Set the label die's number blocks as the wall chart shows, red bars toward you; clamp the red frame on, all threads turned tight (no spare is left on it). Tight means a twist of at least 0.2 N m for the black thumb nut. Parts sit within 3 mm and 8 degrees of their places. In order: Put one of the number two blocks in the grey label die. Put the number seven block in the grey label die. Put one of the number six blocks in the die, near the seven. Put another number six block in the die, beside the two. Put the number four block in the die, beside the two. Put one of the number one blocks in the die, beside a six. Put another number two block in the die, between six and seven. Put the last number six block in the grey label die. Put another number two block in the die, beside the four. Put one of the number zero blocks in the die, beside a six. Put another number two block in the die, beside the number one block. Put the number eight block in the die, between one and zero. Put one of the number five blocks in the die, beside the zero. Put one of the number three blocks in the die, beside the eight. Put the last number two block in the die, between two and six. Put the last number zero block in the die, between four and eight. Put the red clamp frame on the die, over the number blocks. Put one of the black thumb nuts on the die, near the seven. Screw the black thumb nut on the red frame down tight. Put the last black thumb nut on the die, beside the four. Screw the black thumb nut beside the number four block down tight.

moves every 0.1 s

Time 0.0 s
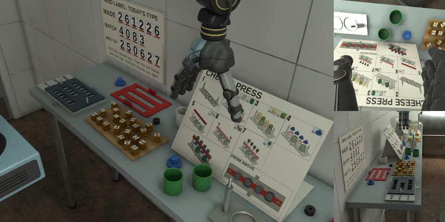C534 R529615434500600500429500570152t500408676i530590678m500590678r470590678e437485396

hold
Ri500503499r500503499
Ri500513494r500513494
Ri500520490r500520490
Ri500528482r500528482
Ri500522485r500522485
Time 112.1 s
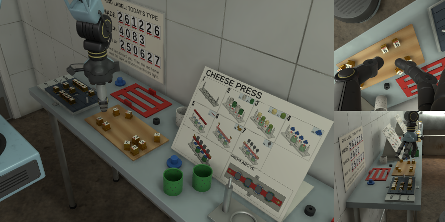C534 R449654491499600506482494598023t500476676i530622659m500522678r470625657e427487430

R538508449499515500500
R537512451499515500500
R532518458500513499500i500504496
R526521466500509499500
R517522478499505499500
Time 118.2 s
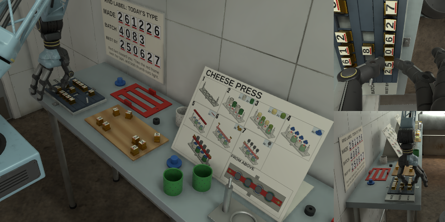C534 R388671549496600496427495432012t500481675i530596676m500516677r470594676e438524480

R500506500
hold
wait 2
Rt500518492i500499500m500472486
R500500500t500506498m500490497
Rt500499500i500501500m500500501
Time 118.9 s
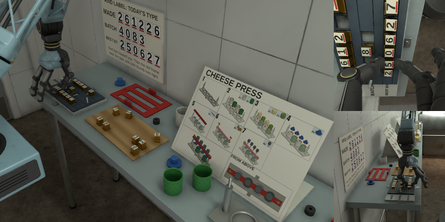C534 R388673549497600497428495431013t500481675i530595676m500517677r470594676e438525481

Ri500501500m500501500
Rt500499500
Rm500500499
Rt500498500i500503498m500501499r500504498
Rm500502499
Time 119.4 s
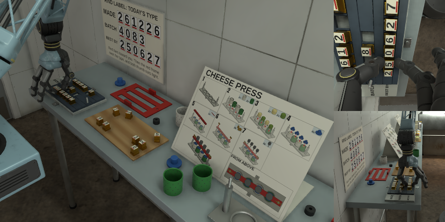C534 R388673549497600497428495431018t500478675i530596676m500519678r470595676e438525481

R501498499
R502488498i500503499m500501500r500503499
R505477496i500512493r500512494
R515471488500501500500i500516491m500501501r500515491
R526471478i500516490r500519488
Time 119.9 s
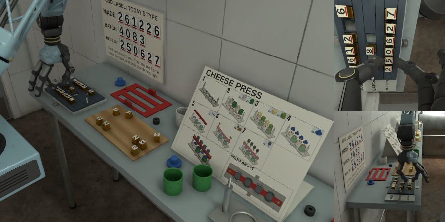C534 R391665547497600497427495432021t500477675i530608669m500521678r470607670e439519475

R538474469t500499501i500513490r500516489
R545478462499501501500i500510492r500512491
R550484458499502501500
R552489457i500505496r500503497
R552494457499501500500e520485454
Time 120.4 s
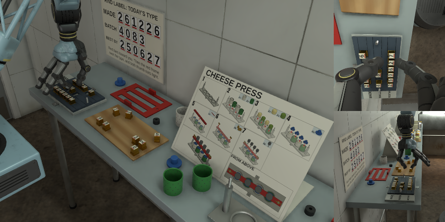C534 R414655528496600497426495433023t500476676i530624658m500522678r470623658e448507451

R551497457499502500500r500501499e518488456
R551498457e515489457
R551499456e513490458
R550500456500501500500e511492458
R549501455499502500500e510493459
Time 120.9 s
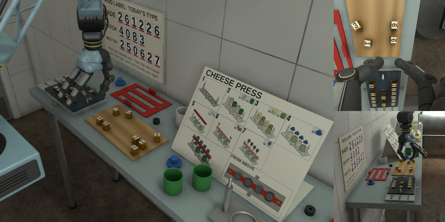C534 R441654505495600497425495435023t500476676i530624657m500522678r470624657e456501428

R549502454499502499500e509495460
R548503454e508496461
R548507454500502500500
R546512456
R541519461499502500500
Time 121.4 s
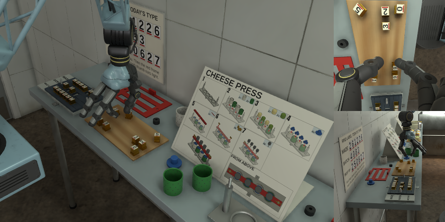C534 R466657481495600497423495437023t500476676i530624657m500522678r470624657e461500407

R534522469499503499500
R522522480
R512518489
R505511496
hold
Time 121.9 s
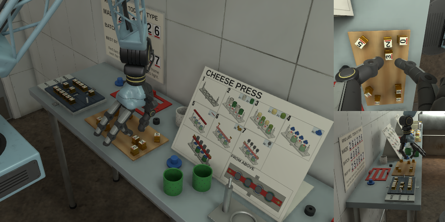C534 R476667471495600497421494439023t500476676i530624657m500522678r470624657e468505404

hold
hold
R499504501
R498510501
R499514501
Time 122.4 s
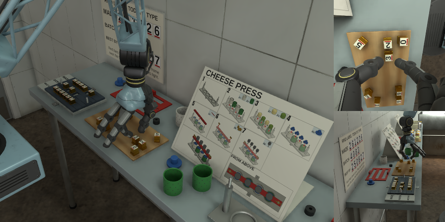C534 R476669471496600497421495439023t500476676i530624657m500522678r470624657e469506406

R500515500
R500513499
R499511500
R500506500
hold
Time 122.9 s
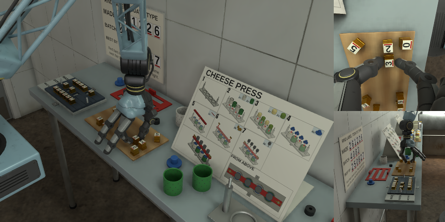C534 R476675471496600497421495439023t500476676i530624657m500522678r470624657e472509409

hold
hold
Rt500502500m500498500
Rt500506500m500495500
Rm500495500
Rt500506500m500495500
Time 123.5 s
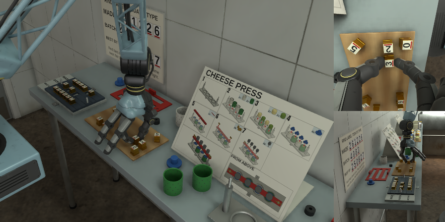C534 R476675471496600497421495439017t500479676i530624657m500519678r470624657e472509409

Rt500505498i500499501m500492497r500499501
Rt500514494i500494505m500478490r500496504
R500498500t500521490i500493506m500468483r500493506
R499489501t500518491i500492506m500472486r500492506
R497478503t500519492i500492506m500471487r500492506
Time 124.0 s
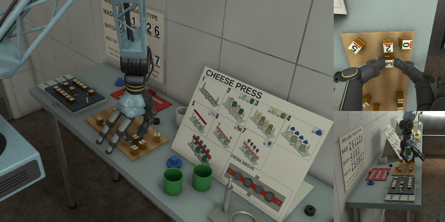C534 R476673471496600497421495439013t500481675i530618662m500517678r470618662e471508409

R492472509i500492506m500470486r500492506
R485473518t500520492i500492505m500468485r500492505
R475475530t500520491i500492505r500492505
R467476538i500492505m500469485r500492505
R462478543t500519491i500492505m500470485r500492505
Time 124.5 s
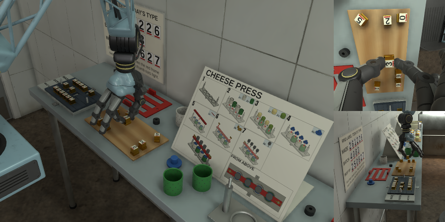C534 R466659483496600497421495439012t500481675i530606670m500517678r470607670e462501411

R461480545t500519492i500492505m500470486r500492505
R461484545i500493503m500471486r500491504
R459487546
R458492546
R458495546t500518492i500497501r500498501
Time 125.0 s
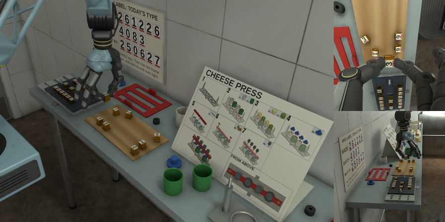C534 R445652507496600496421495439013t500481675i530597675m500517678r470595676e456501427

R459499546
R459501547
R458504547
R458507546
R458511544501500500500
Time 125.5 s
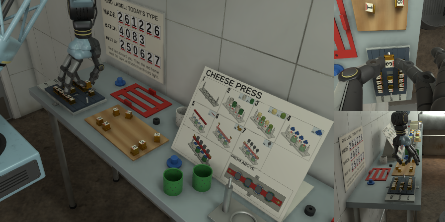C534 R425652529496600496421494439013t500481675i530594676m500517678r470594676e451508450

R459516542
R463521535
R471525527e492523536
R482524516e496519525
R491520508
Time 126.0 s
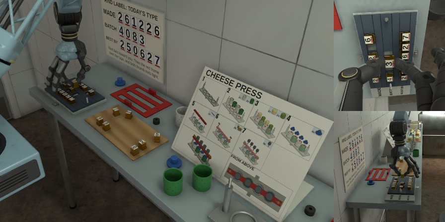C534 R406664548496600496421494439013t500481675i530594676m500517678r470594676e446520470

R497511502
R500503500
hold
hold
R500504500
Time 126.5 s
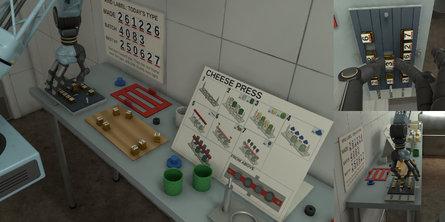C534 R406667548496600497421495439013t500481675i530594676m500517678r470594676e446521472

R500509500500498500500
R500512500
R501512500
R501509500
R500506500
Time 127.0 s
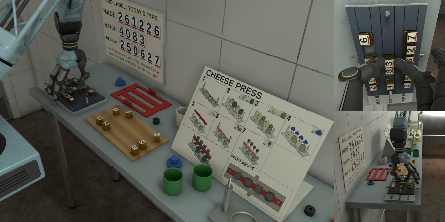C534 R406672549496600496422495438013t500481675i530594676m500517678r470594676e446524475

R500503500
hold
hold
hold
R500500500t500509497m500484494
Rt500501500m500499500
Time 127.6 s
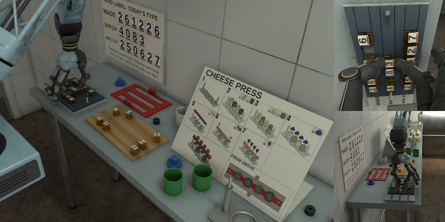C534 R406673549496600497422495438013t500481676i530594676m500518678r470594676e446525475

Rt500499500m500501500
hold
Rt500499499m500500499
Rt500499499
Rt500497499m500502499
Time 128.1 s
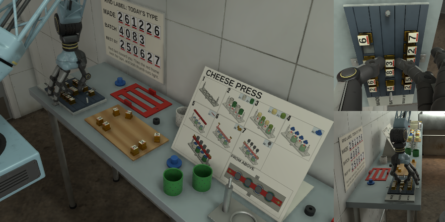C534 R406673549496600497422495438018t500479675i530594676m500520678r470594676e446525475

Rt500497500
Rt500496500
hold
R501494499t500497501
R502484498
